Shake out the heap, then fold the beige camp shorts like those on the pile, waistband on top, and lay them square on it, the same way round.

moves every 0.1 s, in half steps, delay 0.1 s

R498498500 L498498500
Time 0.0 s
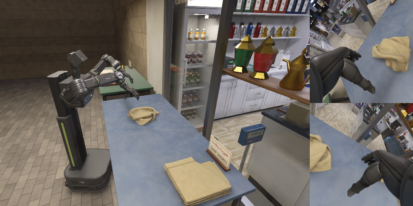C526 R458637551500600500600500497081t513490603i518589604m503590605r489590602l476588586e386593493 L435636643500600500400500503080t513510603i518411604m503410605r489410602l476412586e371592709

E490496
E465485
E431471
E401459
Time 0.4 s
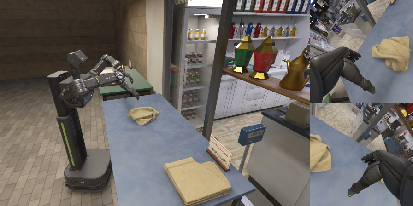C526 R458637551500600500600500497081t513490603i518589604m503590605r489590602l476588586e386593493 L435636643500600500400500503080t513510603i518411604m503410605r489410602l476412586e371592709

E387453
E393455
E419466
hold
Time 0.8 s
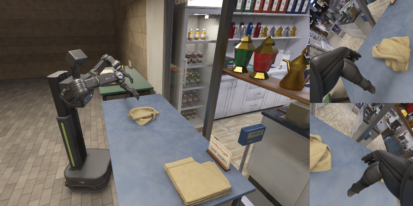C526 R458637551500600500600500497081t513490603i518589604m503590605r489590602l476588586e386593493 L435636643500600500400500503080t513510603i518411604m503410605r489410602l476412586e371592709

hold
R497500499 L497500499
hold
hold
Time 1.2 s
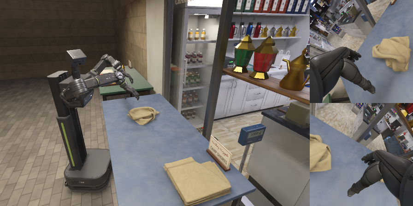C526 R458637551500600500600500497081t513490603i518589604m503590605r489590602l476588586e386593493 L435636643500600500400500503080t513510603i518411604m503410605r489410602l476412586e371592709

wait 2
B500497503
B502488513
B505474528
B508461543
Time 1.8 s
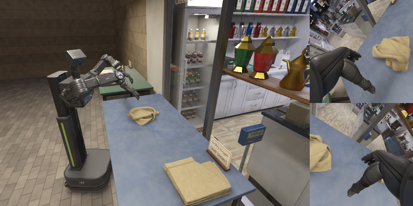C526 R458637551500600500600500497081t513490603i518589604m503590605r489590602l476588586e387593492 L435636643500600500400500502080t513510603i518411604m503410605r489410602l476412586e370592707

B511450554
B513443562
B514440565
B513441565
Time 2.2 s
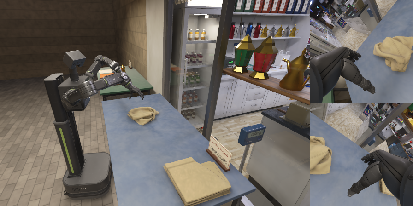C526 R468637552500600500599500513081t513490603i518589604m503590605r489590602l476588586e406593482 L430636639500600500401500487080t513510603i518411604m503410605r489410602l476412586e357592693

B512446559
B510454550
B507466537
B504480523
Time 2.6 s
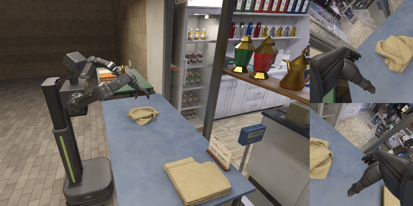C526 R479637554500600500595500530081t513490603i518589604m503590605r489590602l476588586e430593476 L426636633500600500405500470080t513510603i518411604m503410605r489410602l476412586e344592675

hold
hold
hold
hold
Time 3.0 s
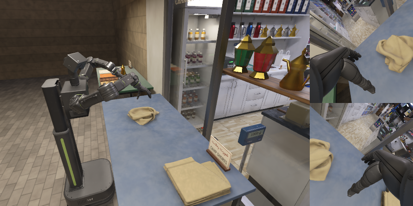C526 R481637556500600500594500534081t513490603i518589604m503590605r489590602l476588586e435592476 L425636633500600500406500466080t513510603i518411604m503410605r489410602l476412586e341593671

hold
hold
hold
hold
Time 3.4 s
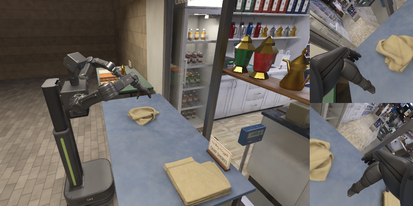C526 R481637556500600500594500534081t513490603i518589604m503590605r489590602l476588586e435593475 L425636633500600500406500466080t513510603i518411604m503410605r489410602l476412586e342592671

E501500
E515505
E542516
E575528
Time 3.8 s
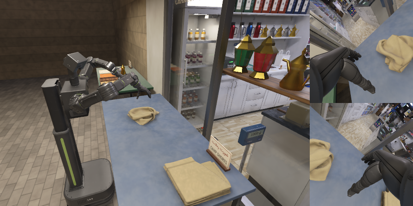C526 R481637556500600500594500534081t513490603i518589604m503590605r489590602l476588586e435593475 L425636633500600500406500466080t513510603i518411604m503410605r489410602l476412586e342592671

E599537
E605539
E588533
E556521
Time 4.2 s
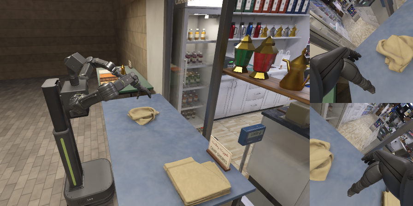C526 R481637556500600500594500534081t513490603i518589604m503590605r489590602l476588586e435593475 L425636633500600500406500466080t513510603i518411604m503410605r489410602l476412586e342592671

hold
hold
hold
hold
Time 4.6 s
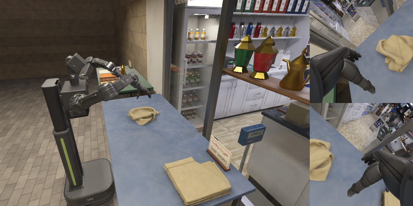C526 R481637556500600500594500534081t513490603i518589604m503590605r489590602l476588586e435593475 L425636633500600500406500466080t513510603i518411604m503410605r489410602l476412586e342592671

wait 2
L506518489500514500500
L514540479500526500500
L520556473500538500500
L523564470500542500500
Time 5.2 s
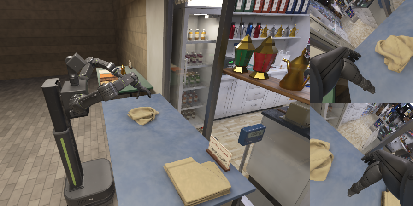C526 R481637556500600500594500534081t513490603i518589604m503590605r489590602l476588586e435593475 L426638632500600500404500471080t513510603i518411604m503410605r489410602l476412586e343593671

L524566468500544500500e533538514
L522566468501544498500
L522566468499544497500
L522566468498544499500
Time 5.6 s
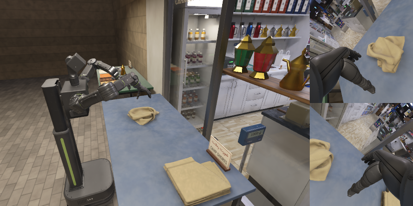C526 R481637556500600500594500534081t513490603i518589604m503590605r489590602l476588586e435593475 L430648628499600500400499493080t513510603i518411604m503410605r489410602l476412586e348598673

L524566468498544499500
L524566468498544499500
L524566468499544497500
L524564468501544498500
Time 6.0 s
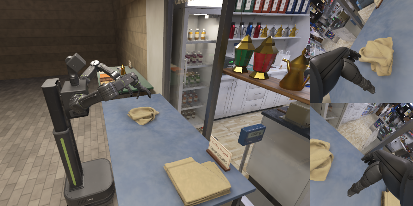C526 R481637556500600500594500534081t513490603i518589604m503590605r489590602l476588586e435593475 L434659623499600500402499517080t513510603i518411604m503410605r489410602l476412586e353602674

L524564468501544498500e550520492
L524566468500544500500e552520491
L524566468498544499500e553522489
L523566470498544499500
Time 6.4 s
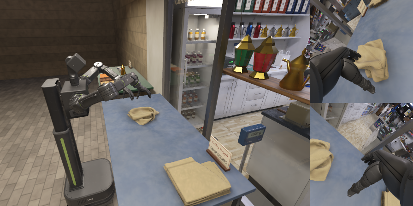C526 R481637556500600500594500534081t513490603i518589604m503590605r489590602l476588586e435593475 L438668619500600500407500538080t513510603i518411604m503410605r489410602l476412586e361606673

L524566468498544499500
L522562470501542498500
L516546478501532498500
hold
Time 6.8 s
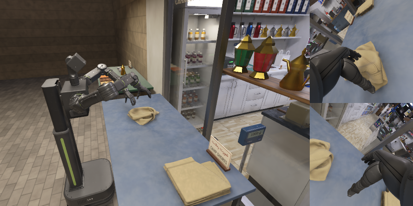C526 R481637556500600500594500534081t513490603i518589604m503590605r489590602l476588586e435593475 L442678614499600500419500559080t513510603i518411604m503410605r489410602l476412586e369610671

hold
hold
hold
hold
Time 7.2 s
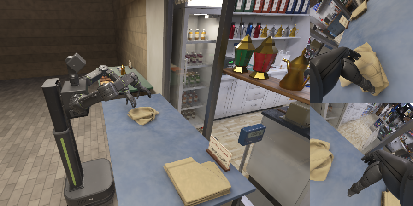C526 R481637556500600500594500534081t513490603i518589604m503590605r489590602l476588586e435593475 L444683612500600500426500567080t513510603i518411604m503410605r489410602l476412586e372613670

hold
hold
L496498499
hold
hold
L496498499
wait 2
L501528498
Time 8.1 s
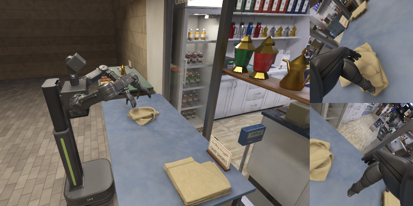C526 R481637556500600500594500534081t513490603i518589604m503590605r489590602l476588586e435593475 L443683612500600500426500567080t513510603i518411604m503410605r489410602l476412586e371613670

L503556499e522522493
L504576499
L504576499
L503566499e515548499
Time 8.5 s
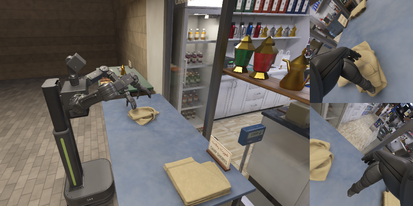C526 R481637556500600500594500534081t513490603i518589604m503590605r489590602l476588586e435593475 L444688612500600500426500567080t513510603i518411604m503410605r489410602l476412586e374615670

L501554498
L500542500
L498532499
L498522499
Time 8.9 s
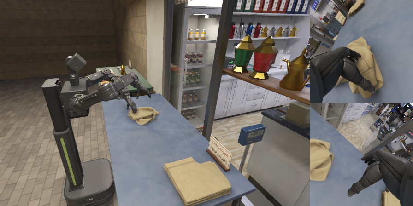C526 R481637556500600500594500534081t513490603i518589604m503590605r489590602l476588586e435593475 L445699612500600500426500567080t513510603i518411604m503410605r489410602l476412586e376622669

L498514499
hold
hold
hold
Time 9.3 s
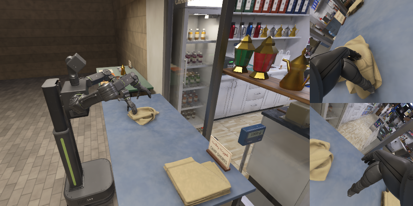C526 R481637556500600500594500534081t513490603i518589604m503590605r489590602l476588586e435593475 L445702612500600500426500567080t513510603i518411604m503410605r489410602l476412586e376624669

Lt500498501i500502501m500503500r500503500l500502501
Lt500491502i500505501r500506500l500504502
Lt500499500i500502500m500502500r500502500l500501500
Lt500501500
Lt499500500i500501500m500503500r500502500l500499500
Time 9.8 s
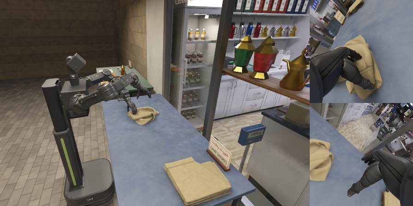C526 R481637556500600500594500534081t513490603i518589604m503590605r489590602l476588586e435593475 L445702612500600500426500567080t513506604i518415605m503413605r490413602l476415587e376624669

Lt500498500l500501501
Lt500496500i500505500
Lt500498500i500502500m500501500r500505500l500503501
Lt500488501i500507501m500504500r500507500l500506503
Lt500498500i500501500m500503500r500502500l500498499
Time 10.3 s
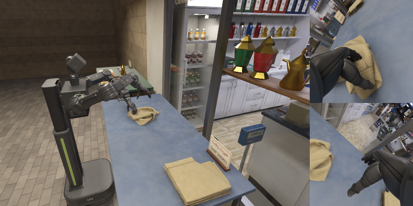C526 R481637556500600500594500534081t513490603i518589604m503590605r489590602l476588586e435593475 L445702612500600500426500567074t513504604i518418605m503415605r490416602l476416588e376624669

Lt500491501i500506501r500503500l500501501
Lt501475498i500515500m500508500r500505500l501506502
Lt503458492i499524499m500513500
Lt504459486i499524496m500515499r500506500l500507502
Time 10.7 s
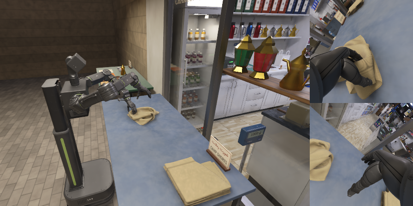C526 R481637556500600500594500534081t513490603i518589604m503590605r489590602l476588586e435593475 L445702612500600500426500567055t513491605i518426606m503419605r490421602l477419590e376624669

Lt503473486i500520494m500516497r500507500l499505501
Lt500496497i500507498m500508499r500505500l500504501
Lt498520507i501493501m500498501r500501500l500501500
Lt497534509i500484502m500490502r500498500l500499500
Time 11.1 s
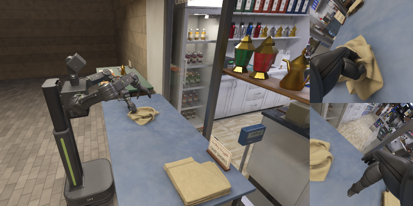C526 R481637556500600500594500534081t513490603i518589604m503590605r489590602l476588586e435593475 L445702612500600500426500567003t515457596i517445604m503437603r490429602l476427592e376624669

Lt498534506i501483501
Lt499520502i500490501
Li500497500
hold
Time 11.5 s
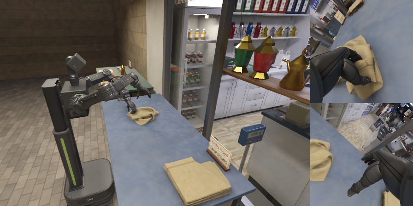C526 R481637556500600500594500534081t513490603i518589604m503590605r489590602l476588586e435593475 L445702612500600500426500567048t512490605i518429605m503429605r490427602l476426592e376624669

Lt500497500i500501500m500502500r500503500l500503500
Lt501493500i500502500r500506500l500505500
Lt502476496i500511499m500506499
Lt500499500i500500499m500501500r500501500l501500500
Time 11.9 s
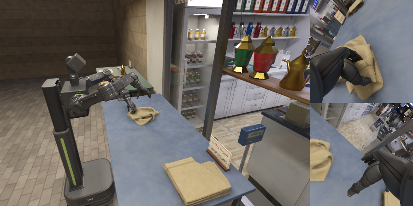C526 R481637556500600500594500534081t513490603i518589604m503590605r489590602l476588586e435593475 L445702612500600500426500567046t513489605i518429606m503430605r490431602l477430592e376624669

Lt501487497i500508499m500507499r500505500l500504500
Lt501479494i500514498m500511499r500508500l500508500
Lt502475492
Lt501486495i500510498m500508499r500508500l500507500
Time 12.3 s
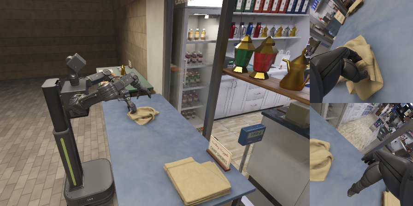C526 R481637556500600500594500534081t513490603i518589604m503590605r489590602l476588586e435593475 L445702612500600500426500567021t514473602i518440604m503438604r490435602l477434592e376624669

Lt500498500m500505500r500507500l500506500
Lt499504502i500501500m500502500r500504500l500503500
Lt499513504i500497501m500498501r500499500l500499500
Lt499518505i500494502m500495501r500497500l500496500
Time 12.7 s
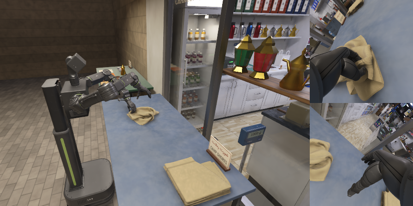C526 R481637556500600500594500534081t513490603i518589604m503590605r489590602l476588586e435593475 L445702612500600500426500567005t514463600i518446603m503445604r489443602l477442592e377624669

L498500499t499515504i500494502r500497500
hold
hold
Lt500501500
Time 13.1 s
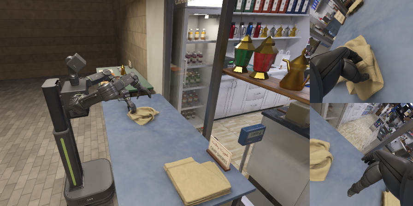C526 R481637556500600500594500534081t513490603i518589604m503590605r489590602l476588586e435593475 L445702612500600500426500567029t512481605i518440606m503440605r489439602l477438592e377624669

Lt500498500i500503500m500502501r500503500l500503500
Lt500493499i500504499m500501500r500507500l500506500
Lt501486497i500507498m500502499
Lt502480494i500510497m500504498r500506500l500505500
Lt502483494i500509498m500505499
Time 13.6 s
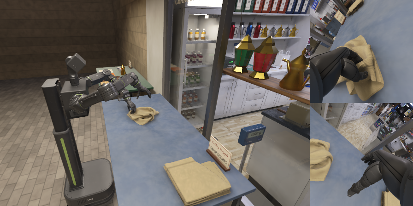C526 R481637556500600500594500534081t513490603i518589604m503590605r489590602l476588586e435593475 L445702612500600500426500567015t513472603i518446604m503442605r489444603l477443592e377624669

Lt503477489i499513496m500508498r500503499
Lt504475485i499516493m500509497r500503499l500502500
Lt504474483i499519492m501509497r500504500l500503500
Lt505474482i499520491m501508497r500504500l500504500
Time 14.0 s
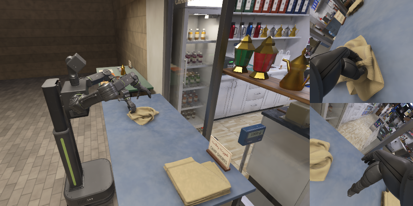C526 R481637556500600500594500534081t513490603i518589604m503590605r489590602l476588586e435593475 L445702612500600500426500567000t514461600i517449604m503448603r489447602l476446592e377624669

Lt505473482i499521491m501508497
Li497522491m500508497r500503500l501503500
Lm500509497r500503500
Lt503472481i495523490r500503500l500503500
Lt504471480m500510496r500503500l500503500
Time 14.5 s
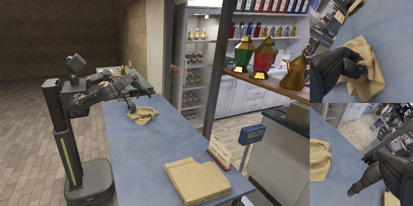C526 R481637556500600500594500534081t513490603i518589604m503590605r489590602l476588586e435593475 L445702612500600500426500567000t515461601i521449605m504450604r489451603l477450592e377624669

Lt504470479i496524489r500503500l500503500
hold
Li497525488m500510496r500502499
Lr500502499l500502500
Lt505469479
Lt505469478r500502500
Li497526487m502510495
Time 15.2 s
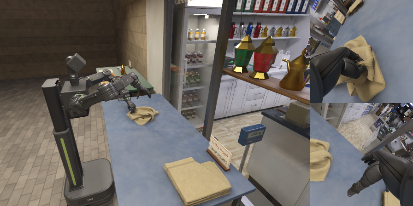C526 R481637556500600500594500534081t513490603i518589604m503590605r489590602l476588586e435593475 L445702612500600500426500567000t514461601i519449606m502452604r489454602l477454592e377624669

Lt505469477r500503500l500502499
hold
Ll500501500
hold
L498496499
L498482499
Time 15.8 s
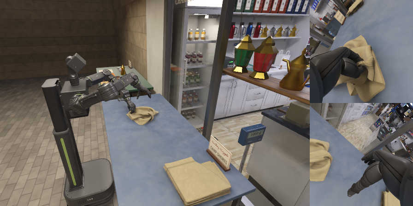C526 R481637556500600500594500534081t513490603i518589604m503590605r489590602l476588586e435593475 L445702612500600500426500567000t514461601i519449606m504452604r489456603l477455592e377624669

L496466499
L496452499
L496444499500498500500
L498434499500492500500
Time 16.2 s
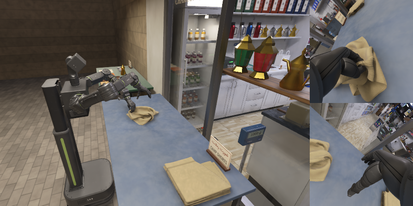C526 R481637556500600500594500534081t513490603i518589604m503590605r489590602l476588586e435593475 L445698612500600500426500567000t514460601i519449606m504452604r489456603l477455592e375622670

L501428498500484500500e489460500
L505422498500478500500e490454498
L508418496500474500500e494450494
L510412495500474500500
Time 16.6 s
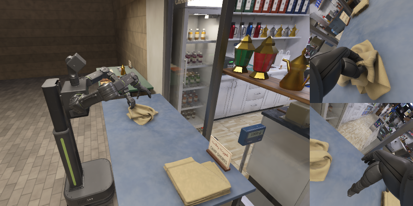C526 R481637556500600500594500534081t513490603i518589604m503590605r489590602l476588586e435593475 L445689612500600500423500564000t514460601i519449606m504452604r489456603l477455592e373616670

L512408496500474500500
L517402495500474500500
L521396495500474500500
L524392494500474500500
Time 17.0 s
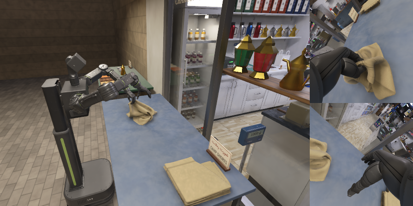C526 R481637556500600500594500534081t513490603i518589604m503590605r489590602l476588586e435593475 L447674611500600500414500551000t514460601i519449606m504452604r489457603l477455592e372609669

L526386492500474500500e507444475
L529382491500474500500e509440469
L533374491500474500500e510438465
L536370489500474500500e514440460
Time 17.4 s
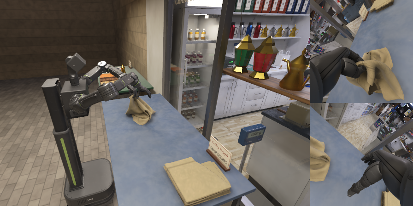C526 R481637556500600500594500534081t513490603i518589604m503590605r489590602l476588586e435593475 L452657610500600500408500538000t514460601i519449606m504452604r489457603l477455592e372601666

L538364490500474500500e516440457
L538360490500474500500m500511495e520440450
L536364489501476498500
L526400492
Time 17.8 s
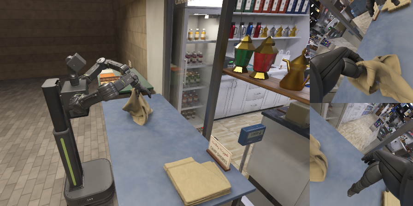C526 R481637556500600500594500534081t513490603i518589604m503590605r489590602l476588586e435593475 L458637609499600499403500525000t514460601i519449606m504452604r489457603l477455592e374592660

L513440494t505468477
hold
L500490500500498500500
Li497527487
